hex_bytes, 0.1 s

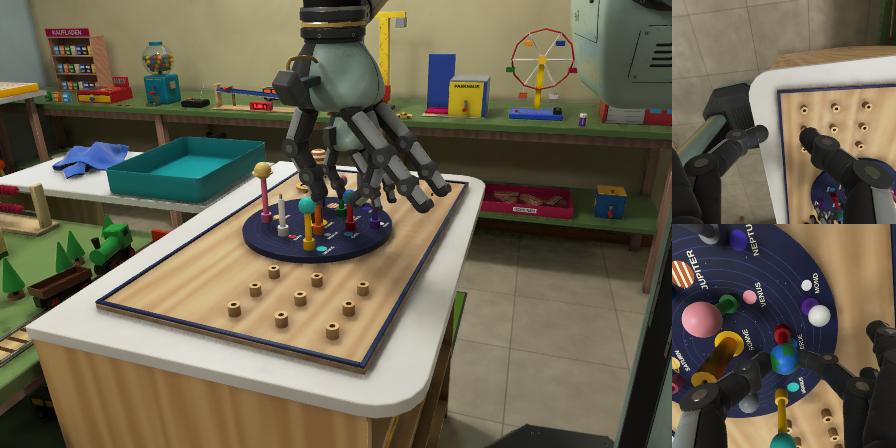R 15 336 926, 3 100 -2, 78 -3 -62, 19, tips 0 -18 143, 23 78 145, 0 18 146, -23 78 145. L -4 183 513, 0 100 0, -86 0 51, 27, tips 0 23 145, 23 -103 129, 0 -22 146, -23 -103 129. Base. Camera 435, -1 40 92, 100 3 0

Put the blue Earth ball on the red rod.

7FE7FE7E8800800800F858007718578008008008008CD8A0800800800800800800800800800C6F800800800800800800800800800800800800800800800
